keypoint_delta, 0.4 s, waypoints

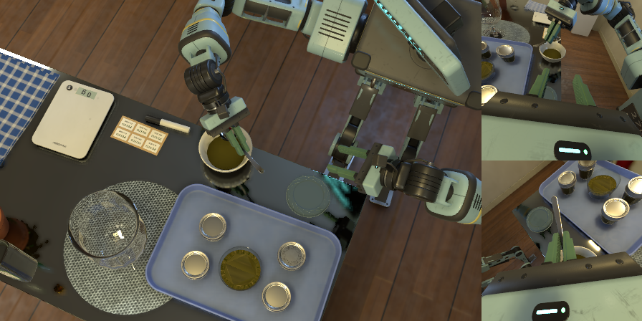R -16 1275 575, 44 65 -61, -82 1 -58, 7. L 210 1199 513, -78 43 45, 50 -1 87, 46. Camera 1430, -1 92 39, 100 2 0

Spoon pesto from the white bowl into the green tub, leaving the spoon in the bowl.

R519509471550490563576490559 L445533528480502471502501489
